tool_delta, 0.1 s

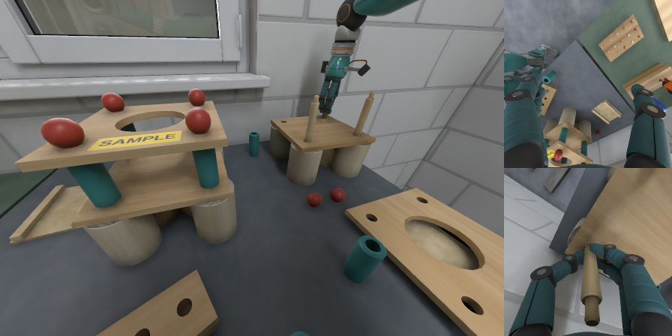R 251 153 578, -2 100 1, -62 0 -78, 6, tips 0 -12 144, 12 11 145, -12 11 145. L -461 9 -80, 0 100 0, -89 0 45, 126, tips 0 75 146, 12 -74 147, -12 -74 147. Base. Head -43 34. Camera 303, 0 57 82, 100 0 0

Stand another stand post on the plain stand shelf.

R500500500500500500507t500496500i500504500m500504500 L500500500t500500500i500501500m500500500 B500500500 E501500
